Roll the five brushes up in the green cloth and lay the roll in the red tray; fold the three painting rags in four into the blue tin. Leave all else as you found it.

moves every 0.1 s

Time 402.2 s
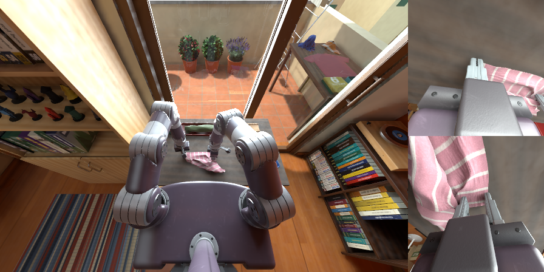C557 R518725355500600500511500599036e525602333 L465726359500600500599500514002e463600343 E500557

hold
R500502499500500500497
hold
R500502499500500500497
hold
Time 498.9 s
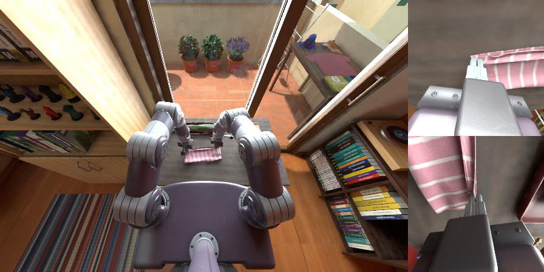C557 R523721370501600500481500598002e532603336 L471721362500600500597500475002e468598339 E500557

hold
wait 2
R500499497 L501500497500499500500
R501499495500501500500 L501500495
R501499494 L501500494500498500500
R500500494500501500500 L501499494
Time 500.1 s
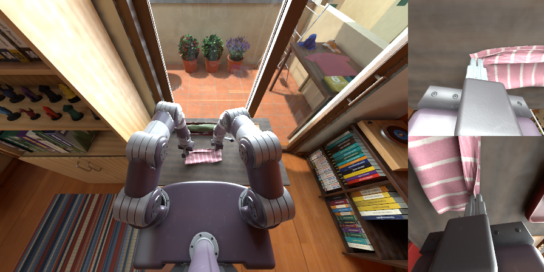C557 R524721366500600500483500599002e531602335 L472722358500600500598500479002e468597338 E500557

hold
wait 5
L501499500
hold
hold
hold
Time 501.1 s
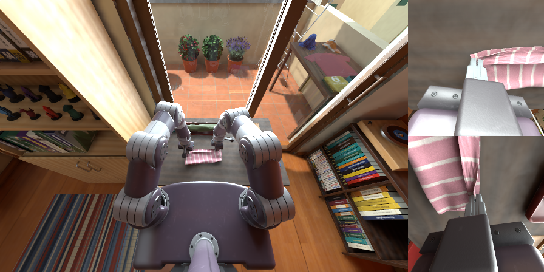C557 R524721366500600500483500599002e532602335 L472721358500600500598500480002e469597338 E500557

R500493498 L500494498
R500488497 L500488498
R500486496 L500486497
R500486496 L500487496
R500488495 L501488495
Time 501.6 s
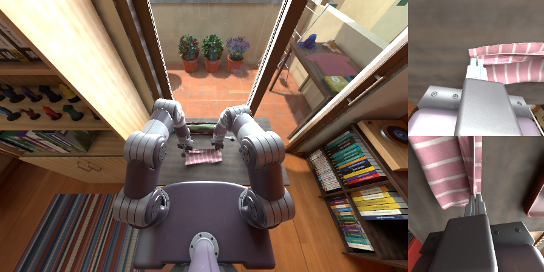C557 R524716365500600500483500599002e532597334 L472717357500600500598500480002e469593337 E500557

R500490492 L501489494
R500492491 L501492492
R501494491 L501495493
R501500493 L501500494
R500504496 L500504496
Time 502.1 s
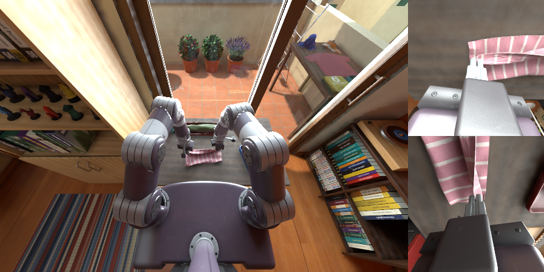C557 R524713361500600500483500599002e532593332 L473714355500600500598500480002e469589335 E500557

R500508497 L500508497
R500509498 L500510498
R500510499 L500510500
R500510501 L500509501
R500510502 L499510501
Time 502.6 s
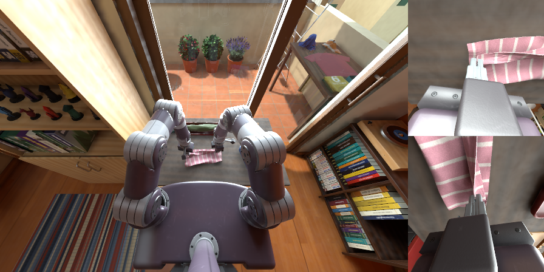C557 R524718361501600500483500599002e531597333 L473719354500600499598500480002e469594336 E500557

R500509501 L499509502
R499505501 L500505501
L500501500
R500500499
hold
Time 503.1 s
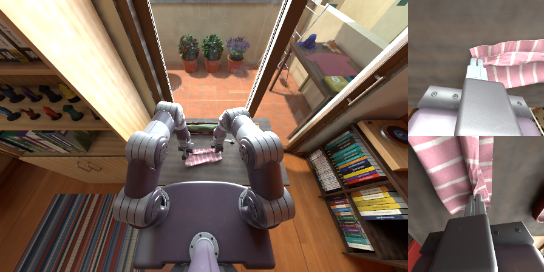C557 R524721362500600500483500599002e531600334 L473721355500600500598500480002e469596337 E500557

hold
hold
hold
R501499500
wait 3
R500490498 L500491498500504500500
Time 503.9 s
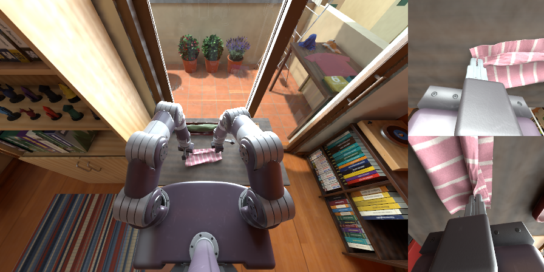C557 R524721362500600500483500599002e531600334 L472721355500600500598500480002e469596337 E500557

R501481496 L500482496500508500500
R501477495 L501477495500509500500
R501478493 L501478493500510500500
R502479490 L502480490500511500500
R503481487 L502482486500511501500
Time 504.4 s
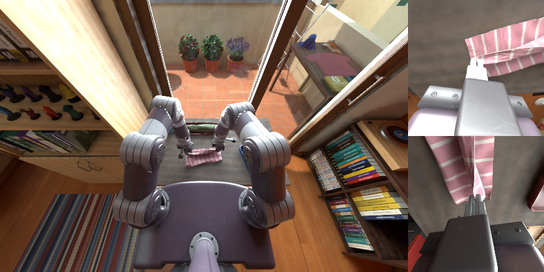C557 R525711359500600500483500599002e532590331 L473711352500600500593500464002e469586334 E500557

R503483484 L503483483500511501500
R503484482 L503484481500512500500
R503485480 L504485480500512500500
R503487480 L504487479499511500500
R503492477 L504492477499510500500
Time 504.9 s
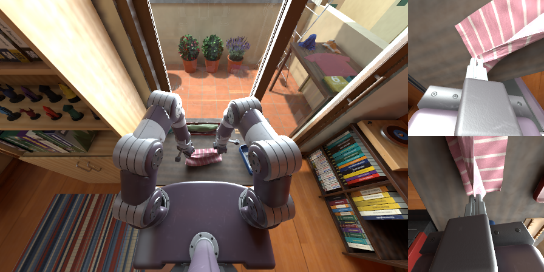C557 R526703350500600501483500599002e533581326 L475704343500600500584500445002e472578329 E500557

R504496475 L504496475500509500500
R504499473 L505499473500508500500
R504500472 L505501471500508500500
R504502473 L504503471500507500500e511501496
R504503474e501500492 L503503473500506501500e512503499
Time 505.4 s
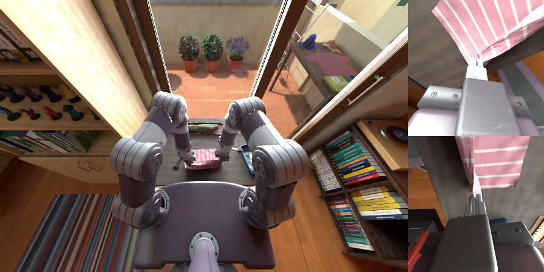C557 R528703337500600500483500599002e533578322 L477704329500600500575500433002e476577325 E500557

R504506476e501504490 L503506476500505500500e508502501
R504508478 L504509478
R503509479 L504510479500501500500
R503510480e497509502 L503510480
R503511480e495510506 L503511480
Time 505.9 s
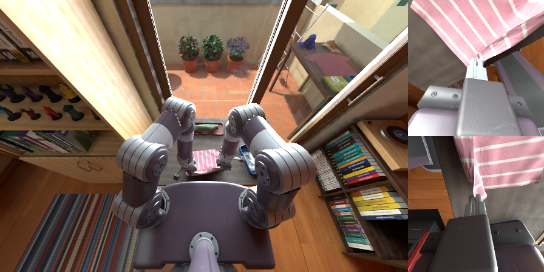C557 R530708326500600500483500599002e532581319 L479708318499600500571501430002e483581324 E500557

R503511480 L503511481
R503510482500500500500 L502511482
R503509483 L502509483
R502506488 L502506488
R500503493 L501503493
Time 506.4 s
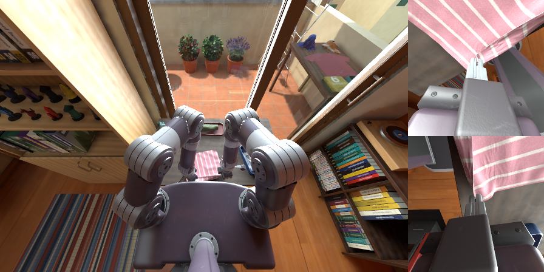C557 R532713317500600500483500599002e531586319 L480714310499600500571501430002e489588322 E500557

hold
hold
L500499499
hold
R500498500 L500498500
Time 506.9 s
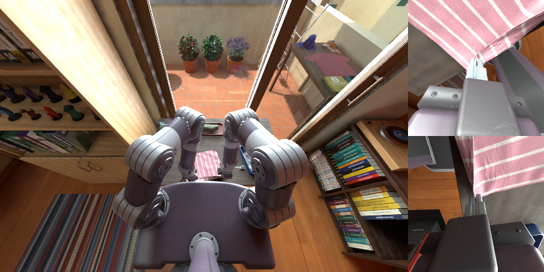C557 R531714317500600500483500599002e531587319 L480714309500600500572500430002e489589322 E500557

R498494505 L497495504500497500500
R495489511500499500500 L495492508500494500500
R493486515 L494491510500493500500
R493487516500499500500 L494491511500493500500
R493489516500499500500 L494492511500492500500
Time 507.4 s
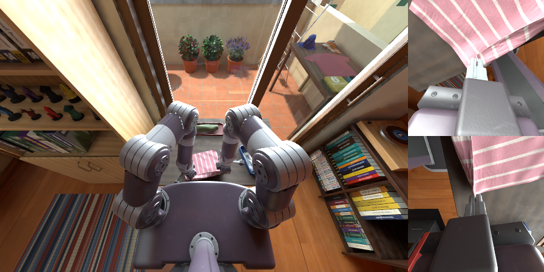C557 R529708323500600500482500598002e531582319 L478710314500600500579500438002e484585324 E500557

R493491516500498500500 L493493511500491500500
R493492517 L494494513500492500500
R493493517e497496506 L494495513500492500500e493496502
R493494517501499500500e498497504 L493497513500492500500
R493496517501498500500e498500503 L493498513500491500500
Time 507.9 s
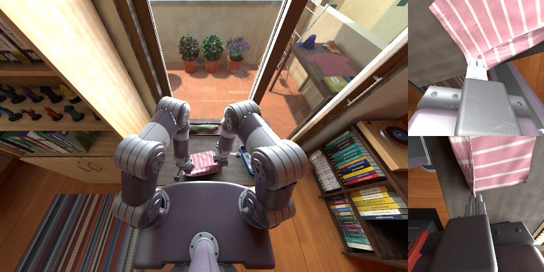C557 R525705333500600500480500598002e530579320 L474709321500600499587499451002e477582326 E500557

R493498517500498500500e498503503 L493499513500491501500
R493500517500498500500e498505504 L494500513501492501500e496499503
R493503517 L494503512501492500500
R493504517 L493504512500492500500
R493505517501499500500 L493504513500492500500
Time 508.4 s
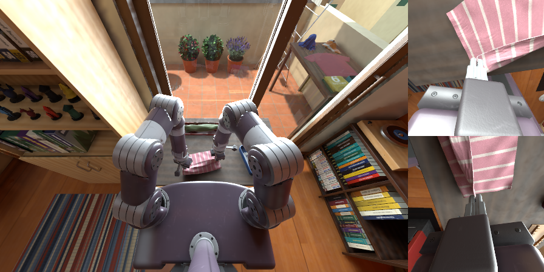C557 R522705342500600500478500597002e528581323 L471709328500600500593500465002e472581329 E500557

R493505516501498500500 L494504512500492500500
R493507516500498500500 L494506511501492500500
R494509515 L494507511501492500500
R494510515500499501500 L495508511500492500500
R494510515501498501500 L495508511500492500500
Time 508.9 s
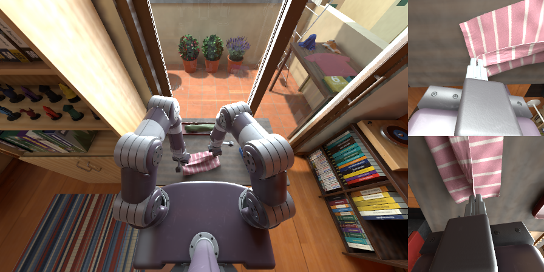C557 R518710351500600499475501597002e527587326 L468713335500600500598500479002e468585332 E500557

R495510513 L495508510500493500500
R495509511 L495507509501494500500
R497506507 L497504506
R498502504 L499502503500498500500
hold
